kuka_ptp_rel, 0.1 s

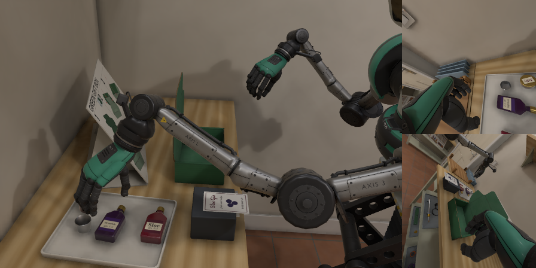R joints 12 38 28 122 78 -98 -48, 424 -333 207, 27 0 -96, 49 86 14, 28, tips 15 25 124, 21 67 125, 4 69 125, -12 70 122, -28 72 109. L joints 70 12 -23 57 4 -92 50, 704 260 178, -3 -8 -100, -74 -66 7, 58, tips 15 -11 124, 21 -84 125, 4 -83 125, -12 -84 122, -28 -86 109. Torso joints 240. Base. Camera 403 806 671, 17 -86 -49, -98 -21 4

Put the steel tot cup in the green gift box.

R: GRIP(27.9)
R: SET_thumb({thumb_x 0.1, thumb_y -4.8, thumb_z 0.7})
R: SET_index({index_x 0.0, index_y 2.7, index_z 0.7})
R: SET_middle({middle_x 0.0, middle_y 2.2, middle_z -0.3})
L: PTP_REL {A1 1.68, A2 -0.94, A3 -0.14, A4 -3.42, A5 -0.63, A6 1.30, A7 0.87}
L: GRIP(58.0)
